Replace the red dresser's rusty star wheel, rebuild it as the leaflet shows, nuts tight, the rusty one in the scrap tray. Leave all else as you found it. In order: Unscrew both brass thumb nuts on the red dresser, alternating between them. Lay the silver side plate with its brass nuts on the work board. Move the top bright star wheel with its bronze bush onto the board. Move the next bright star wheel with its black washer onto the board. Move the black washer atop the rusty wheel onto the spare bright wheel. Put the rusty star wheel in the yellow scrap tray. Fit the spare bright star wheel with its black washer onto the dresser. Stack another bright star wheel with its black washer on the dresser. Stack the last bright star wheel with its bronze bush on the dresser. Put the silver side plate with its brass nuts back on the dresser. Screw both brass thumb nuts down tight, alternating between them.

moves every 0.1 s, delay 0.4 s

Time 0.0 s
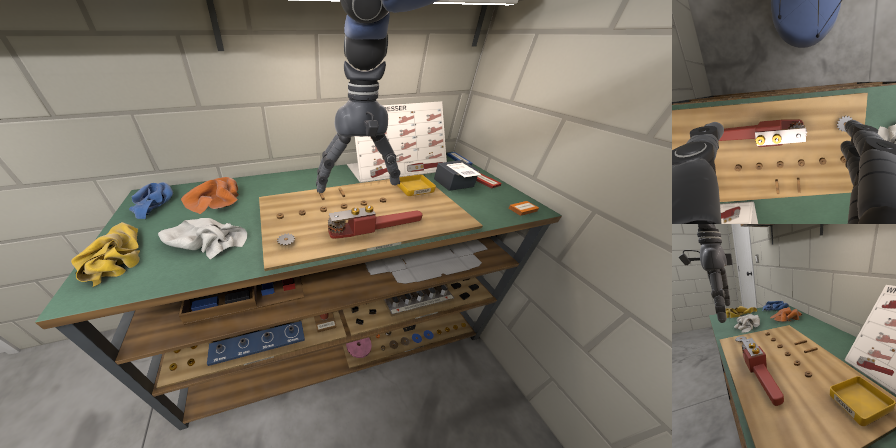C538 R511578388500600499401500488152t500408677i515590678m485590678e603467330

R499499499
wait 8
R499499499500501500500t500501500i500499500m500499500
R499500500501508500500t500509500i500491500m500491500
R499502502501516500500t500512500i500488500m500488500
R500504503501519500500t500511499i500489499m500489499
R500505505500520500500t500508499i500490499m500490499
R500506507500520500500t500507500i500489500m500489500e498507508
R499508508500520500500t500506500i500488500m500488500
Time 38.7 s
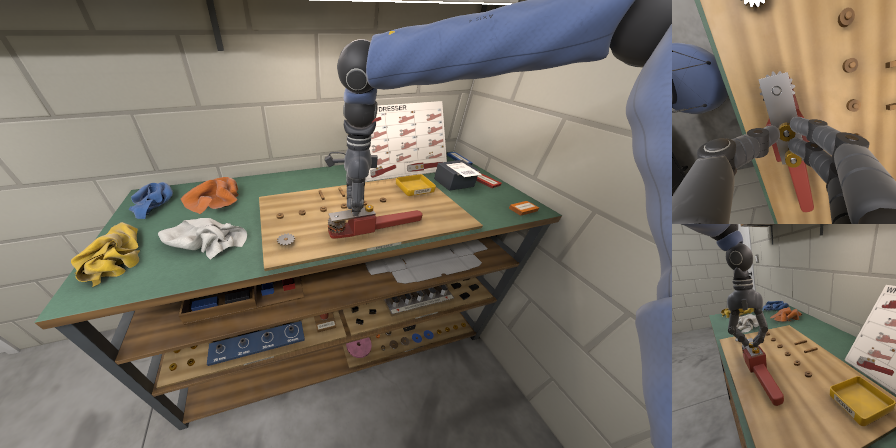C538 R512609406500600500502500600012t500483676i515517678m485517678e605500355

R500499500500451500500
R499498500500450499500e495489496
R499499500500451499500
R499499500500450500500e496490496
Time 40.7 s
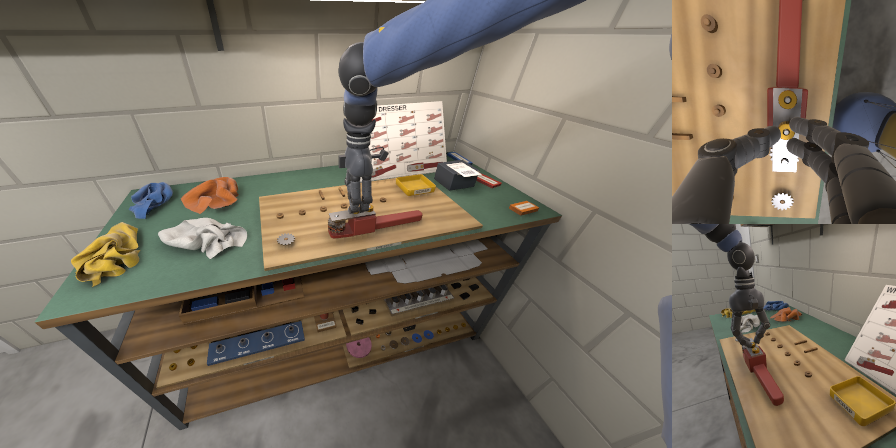C538 R511608408500600500543500410009t500484676i515516678m485514677e591475343

R499499498501450500500e486488492
R499500498501448500500i500497499
R499500498500449500500
R500500498500449500500
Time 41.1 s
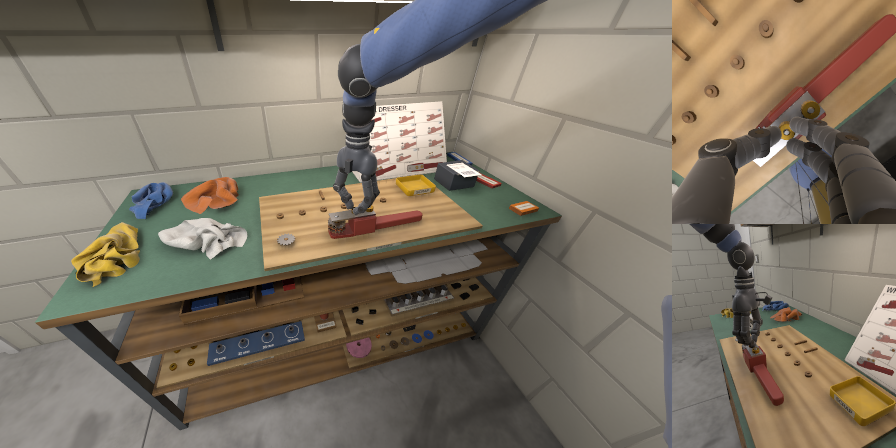C538 R511608407500600500590500456008t500485676i515517678m485514677e587470340

R500500499500450500500e494496498
R500500499501451499500m500498499e500501502
R499500499501451500500e502503503
R499499499500459500500t500501500i500499500m500499500e503504503
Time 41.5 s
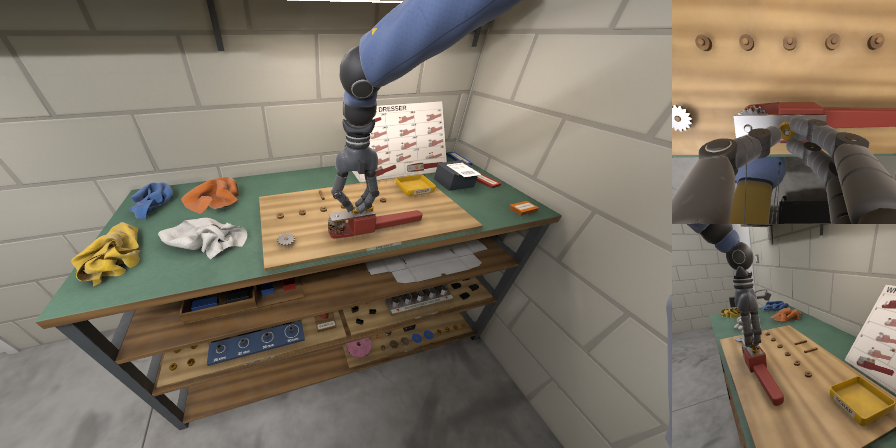C538 R511608407500600500596500529007t500486675i515516677m485514677e581464337

R499497499500477500500i500499500m500499500e506506504
R498495500500500500500t500499500i500501500m500501500e518516511
R497494500500527500500t500497500i500503500m500502500e539538525
R498493500500545500500t500495500i500505500m500503500e548554533
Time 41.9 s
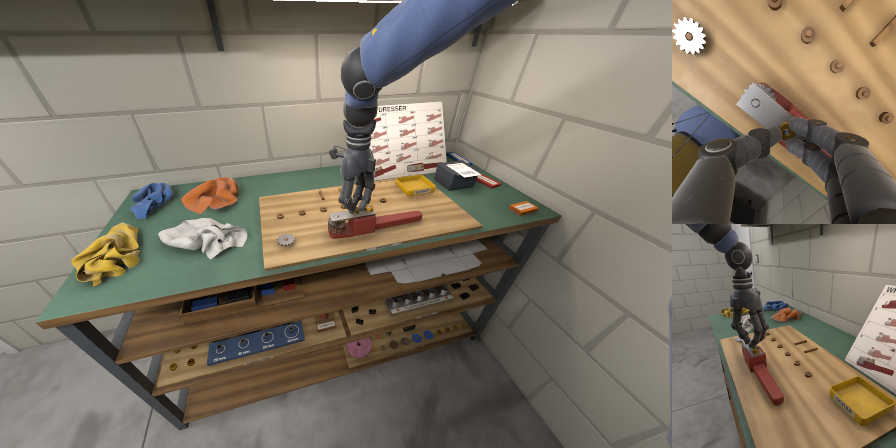C538 R511608406500600500553500585007t500486675i515516677m485514677e579462335

R500494500500552501500m500502499e535545525
R500495500500552500500t500496500m500503500
R498495499500551500500t500497500m500503500
R499497500500549500500t500497501m500503501
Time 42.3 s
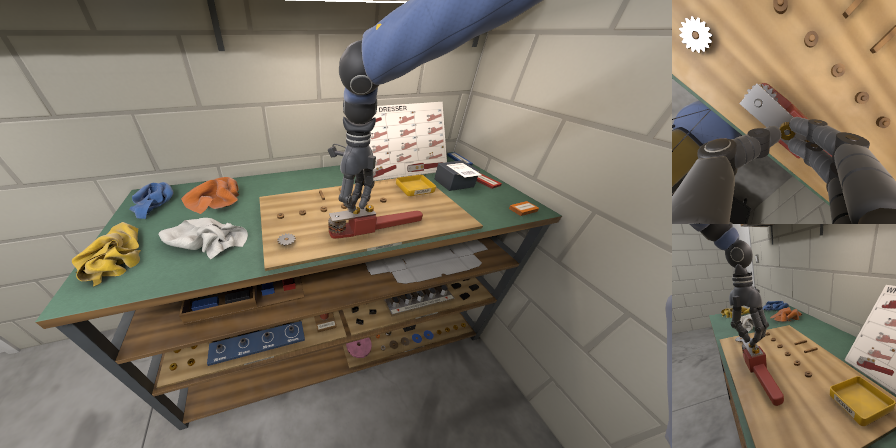C538 R511606406500600500563500578011t500484676i515517678m485517678e588469339

R503499501500551500500e508516509
R504500502500551500500i500501501
R504499501500550500500t500499500e508514507
R505499501500547500500i500501500e505506502
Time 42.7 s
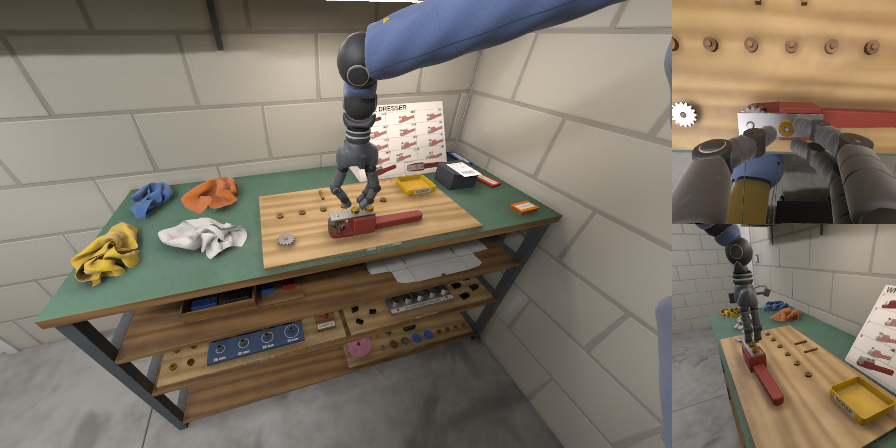C538 R511605407500600500600500505019t500479676i515521678m485520678e599484347

R504498501500545500500e504505501
R505498500500546500500e507510503
R506499501500549500500e509514505
R507500502500551500500e510514505
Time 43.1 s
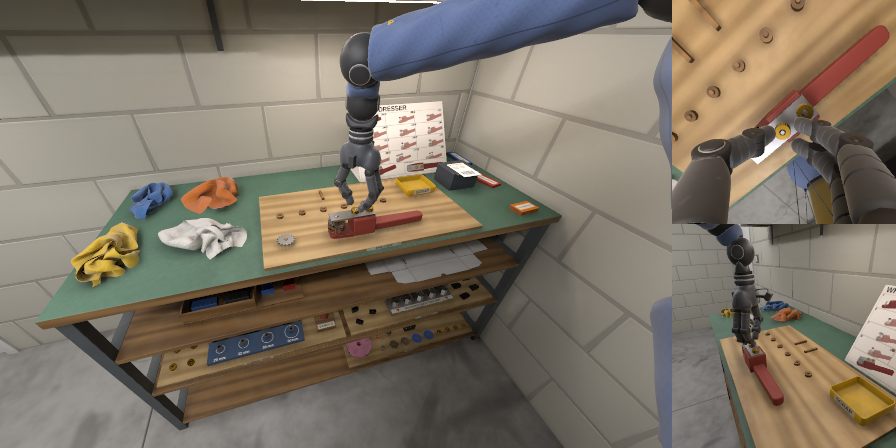C538 R513605408500600500577500436022t500477676i515522678m485521678e602488348

R507499502500552500500e510514504
R507498501500552500500e510514504
R506498500500550500500e510513504
R507499500500550500500e510513503
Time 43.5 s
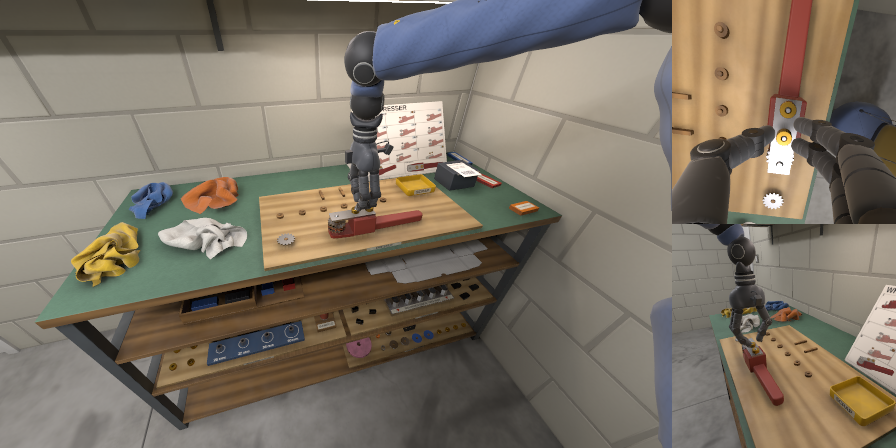C538 R516605409500600500525500403022t500477676i515522678m485521678e604491349

R506499499500550500500e509513503
R505499499500549500500e508513503
R504498499500549500500e507511503
R504499499500549500500e507511503
